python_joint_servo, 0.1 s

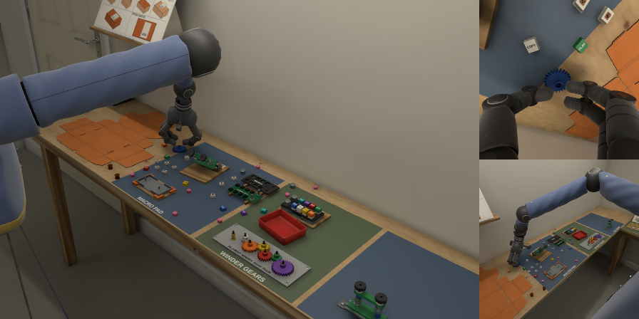R joints 100 -1 -114 87 -48 12 33, 728 308 829, -1 31 -95, -86 48 17, 18, tips 0 -21 159, 15 20 160, -15 19 160. Torso joints 647. Base. Camera 224 -1320 1699, 37 79 -49, 91 -42 1
arm.servo_j([1.746, -0.022, -1.997, 1.513, -0.833, 0.207, 0.570])
arm.gripper.move(0.018)
arm.move_thumb(0.000, -0.021, 0.159)
arm.move_index(0.015, 0.020, 0.160)
arm.move_middle(-0.015, 0.019, 0.160)
torso.move(0.647)
base.move(0.000, 0.000, 0.000)

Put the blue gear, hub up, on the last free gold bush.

arm.servo_j([1.735, -0.028, -2.002, 1.503, -0.828, 0.206, 0.557])
arm.gripper.move(0.013)
arm.move_thumb(0.000, -0.017, 0.157)
arm.move_index(0.015, 0.018, 0.159)
arm.move_middle(-0.015, 0.017, 0.159)
